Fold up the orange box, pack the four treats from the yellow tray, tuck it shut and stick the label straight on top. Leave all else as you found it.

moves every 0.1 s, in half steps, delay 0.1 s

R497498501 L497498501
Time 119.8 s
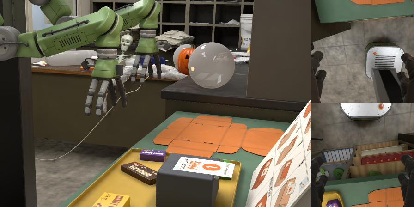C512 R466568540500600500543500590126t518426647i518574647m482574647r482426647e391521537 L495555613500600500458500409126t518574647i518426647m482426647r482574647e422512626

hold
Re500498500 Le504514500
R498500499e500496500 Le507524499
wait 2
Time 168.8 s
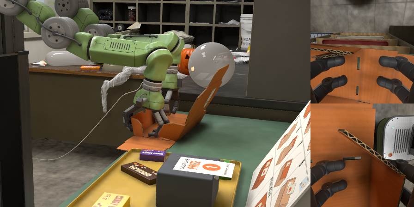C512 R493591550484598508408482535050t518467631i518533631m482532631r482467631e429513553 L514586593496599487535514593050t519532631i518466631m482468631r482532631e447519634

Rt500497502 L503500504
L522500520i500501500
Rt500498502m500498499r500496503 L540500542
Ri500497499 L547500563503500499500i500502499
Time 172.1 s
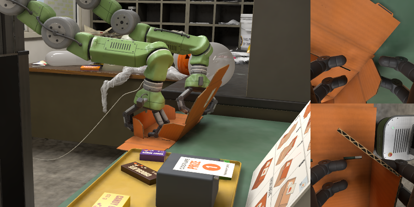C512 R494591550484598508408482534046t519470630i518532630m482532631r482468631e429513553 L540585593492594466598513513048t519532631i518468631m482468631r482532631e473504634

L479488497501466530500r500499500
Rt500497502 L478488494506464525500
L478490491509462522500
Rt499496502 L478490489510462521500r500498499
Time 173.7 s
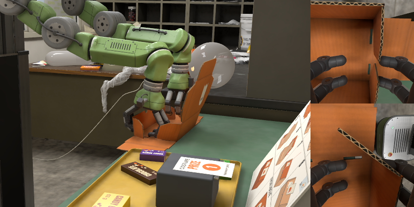C512 R494591550483598508408482534046t519470630i518532631m482532631r482468630e429513553 L523583582500600500538500593048t519532631i518468631m482468631r482531630e459507622

L497500501r500500501
hold
Rt500497502
Lr500499500
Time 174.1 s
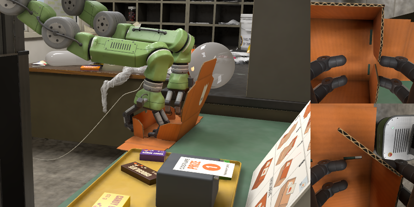C512 R494591550483598508408482534046t519470630i518532631m482532631r482468630e429513553 L523583582500600500538500593048t519532631i518468631m482468631r482532631e459507622

Rt499497502 L500500500t500499505i500506504m500506504r500494504
Lt500498505
Li500506503m500506503r500494503
Lt500500502i500506503m500506503r500493503
Li500507503m500507503r500486495
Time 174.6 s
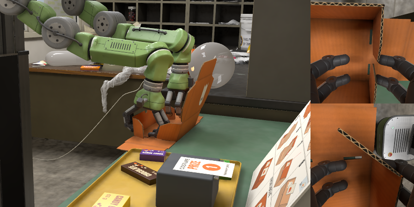C512 R494591550483598508408482534046t518470630i518532631m482532631r482468630e429513553 L523583582500600500538500593041t519530635i518473635m482473635r482528635e459507622

Rr500498504 Li500507503m500507503
Lt500500501i500507502m500507502
Li500507502m500507502
Rt501497502 Lt500501501i500506502m500507502
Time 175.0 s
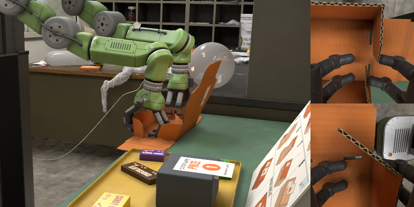C512 R494591550483598508408482534046t518470630i518532631m482532631r482468630e429513553 L523583582500600500538500593035t519531637i518480638m482480638r482517632e459507622

Li500503503m500508501
Lt500501501i500499503m500509499
Ri500498500r500498503 Lt500501501i500497503m500510498
Lt500501501i500496503m500510497
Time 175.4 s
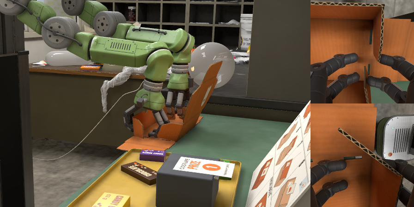C512 R494591550484598508408482534046t519470630i518532631m482532631r482468631e429513553 L523583582500600500538500593031t519532638i518485642m482490640r482515631e459507622

L498502499t499501502i500496503m500510497
Rt500497502 L493508501498500495500t499501502i500496503m500510497
L488514505495500491500t500502502m500510496
Rt499497502 L485520508495500491500m500510495
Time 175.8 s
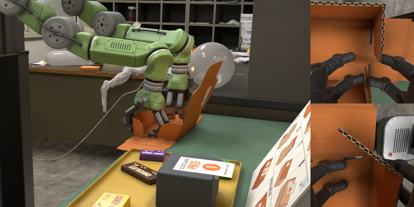C512 R494591550484598508408482534046t519470630i518532631m482532631r482468631e429513553 L523583582502600499538500593037t518534640i518480645m482500637r482516631e457508623

Ri500498499 L488520507497500492500t500503502m500511494
L494514504498500495500t500504502m500512493
Rt500498502 Lt500505503m500512492
Lt500506503m500513490
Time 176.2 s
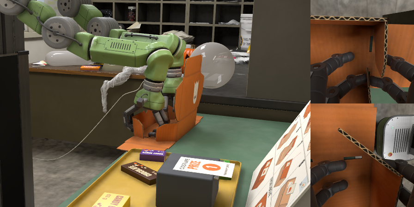C512 R494591550484598508408482534047t518469630i518532631m482532631r482468631e429513553 L521587583507600497538500593042t518537643i518479646m482504637r482518631e452513626

hold
hold
hold
Lt500493501i500508500m500502498
Lt500482502i500510500m500503497
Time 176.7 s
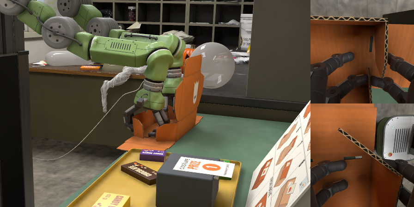C512 R494591550484598508408482534047t518470630i518532631m482532631r482468631e429513553 L521587583508600497538500593048t518543646i518479646m482505636r482520631e452513626

Lt500479500i500511499m500505496
Lt500477497i500512498m500508494
L498500499t500477495m500511492
Lt500479494m500512491
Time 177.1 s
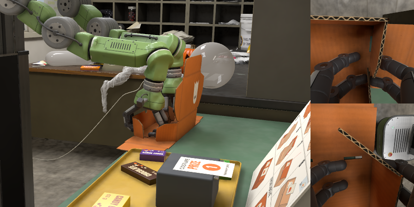C512 R494591550484598508408482534047t518470630i518532631m482532631r482468631e429513553 L521587583508600497538500593014t518521646i518491646m482504636r482519631e452513626

Lt500480493i500502499m500512491
Rt501498502i500497499 Lt500480492i500504498m500512491
Rr500497502 Lt500479490i500509495m500512490
hold
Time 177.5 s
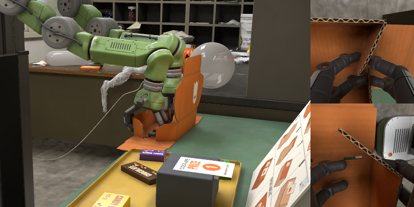C512 R494591550484598508408482534046t518470630i518532630m482532631r482468631e429513553 L521587583507600497538500593000t518504644i518489647m482505635r482520631e452513626

Rt500498502 Li500511496m500502499
Li500513496m500503499
Ri500498500 Lt500485491m500505498
L499504497494500499500i500514495m500508495
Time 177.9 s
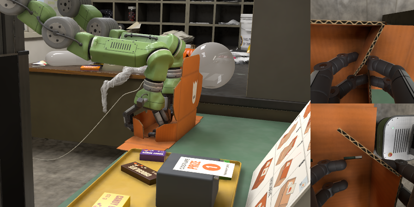C512 R494591550483598508408482534046t519470630i518532630m482532631r482468630e429513553 L521587584507600497538500592000t518501644i518487647m482504636r482519632e452513626

L501508498487500498500m500510493
L500510500485498499500m500512491
R488512501 L500514500485498499500
R494496499501502498500t499499502
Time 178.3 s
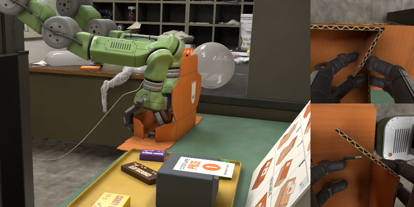C512 R494591550483598508408482534046t519469630i518531630m482532631r482468631e429513553 L521588584508599489538507592000t518501644i518487646m482505636r482519632e450515629

R498474495501506489500i500500499r500499502 Lm500502498
R501436494498506481500i500501500 Lm500503497
R496412498495506478500t500500499r500502499 Lm500505495
R495420491495518482500i500501500r500502498 Lm500508493
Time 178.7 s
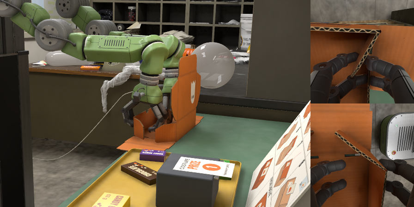C512 R494584549492599508408490537047t518468632i518531630m482532631r482466633e422515553 L521588584507599486538511592000t518501643i518487646m482504636r482519631e450515630

R498442481497536487500r500502498 Lm500510492
R503466470501552494500 Lm500512491
R504482464502562496500
R503486462504564497500
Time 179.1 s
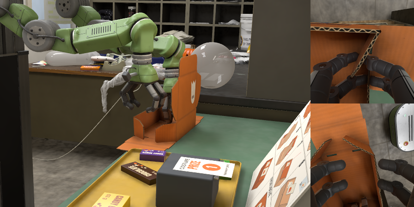C512 R494571546505600505420501559048t518468631i518532630m482532631r482468631e415515553 L521588584507599486538511592000t518501643i518487646m482505635r482519631e450515630

R504488464504564497500
R512494470504566497500
R521498479505566498500
R526502484507566499500
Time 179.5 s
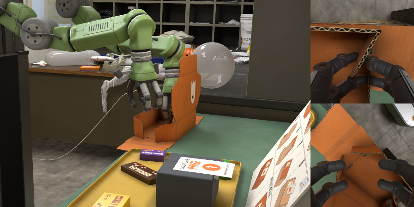C512 R495568538509599504458500591048t518468631i518532630m482532631r482468631e415514551 L521588584507599486538511592000t518501643i518487646m482505635r482519631e450515630

R528504485506566501500
R529506485506564501500
R529508487507562499500
R528522485507554499500
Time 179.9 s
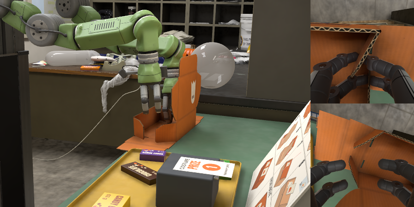C512 R502569535511599504507495600048t518468631i518532630m482532631r482468631e420511549 L521588584507599486538511592000t518501643i518487646m482505635r482519631e450515630

R529532483505542498500
R518524486501522498500
hold
hold
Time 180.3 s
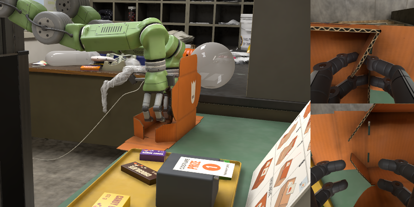C512 R507574531512599504538491592048t518468631i518532630m482532631r482468631e425509547 L521588584507599486538511592000t518501643i518487646m482505635r482520631e450515630

hold
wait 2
R500500500
R499498502
hold
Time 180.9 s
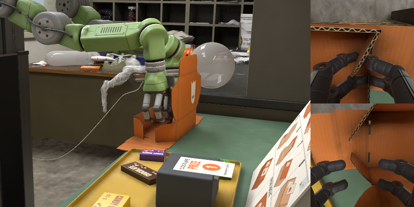C512 R507574531513599504538492592048t518468631i518532630m482532631r482468631e424510547 L521588584507599486538511592000t518501643i518487646m482505635r482520631e450515630

hold
hold
R503534499
R507562504502502501500
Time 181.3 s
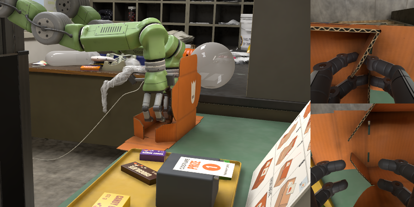C512 R507575532513599504537492592048t518468631i518532630m482532631r482468631e424510547 L521588584507599486538511592000t518501643i518487646m482505635r482520631e450515630

R515546528503502499500
R524518552504500495500
R523506558506500496500
R520502554509500495500
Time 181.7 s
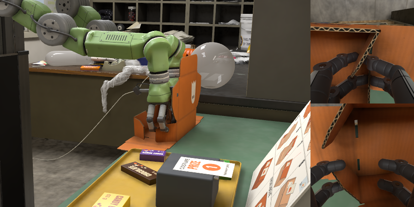C512 R511583539514599506538489592048t518468631i518532630m482532631r482465631e427510548 L521588584507599486538511592000t518501643i518487646m482506635r482520631e450515630

R519500552511500496500r500505500
R518500549511498496500t500498500r500510499
R518498545511498496500r500508499
R516496539509500495500r500507499
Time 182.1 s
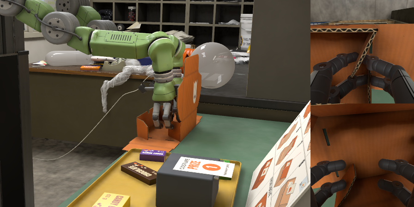C512 R515583550516598513538482591048t518468631i518532630m482532631r482467631e429509551 L521588583508599486538510592000t518501643i518487646m482506635r482520631e450515630

R510496525506500496500
hold
hold
Rr500500499
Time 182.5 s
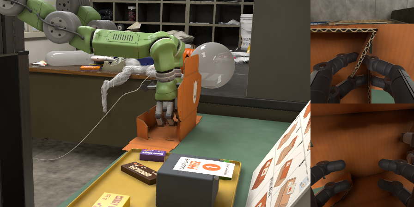C512 R517583555518597516538478590048t518468630i518532630m482532631r482471630e430509552 L521588583508599485538511592000t518501643i518487646m482506635r482520632e450515630

Rr500499500
Rr500498500
hold
R497500496r500498500
R494502486497500501500
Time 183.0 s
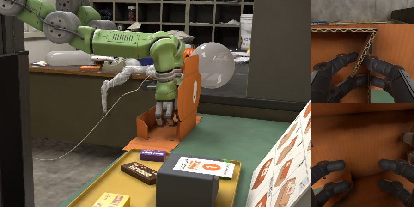C512 R517583554518597517537478590048t518468630i518532630m482532631r482470630e430509552 L521588583508599485538511592000t518501643i518487646m482506635r482520632e450515630

R488502470494500504500r500498501
R480502450488500505500
R475498438487500505500
R476468455489500504500
